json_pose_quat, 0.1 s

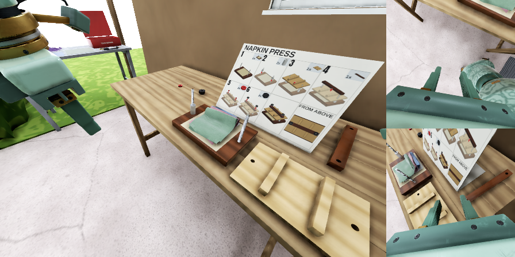R 415 -421 188, 62 18 -77, 26 -96 -1, 45. L 448 191 210, 17 0 -99, -63 -77 -11, 45. Base. Head -3 41. Camera 247 -4 358, 75 -4 -66, -5 -100 0
{"right": {"position": [0.415, -0.421, 0.188], "rotation": [0.049, -0.932, -0.124, -0.338], "gripper": 0.045}, "left": {"position": [0.448, 0.191, 0.210], "rotation": [0.029, -0.937, 0.338, -0.080], "gripper": 0.045}, "base": [0.000, 0.000, 0.000], "head": [-0.050, 0.721]}

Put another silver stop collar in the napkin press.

{"right": {"position": [0.415, -0.422, 0.188]}, "left": {"position": [0.449, 0.190, 0.210], "rotation": [0.029, -0.937, 0.338, -0.079]}, "base": [-0.014, -0.036, 0.070]}
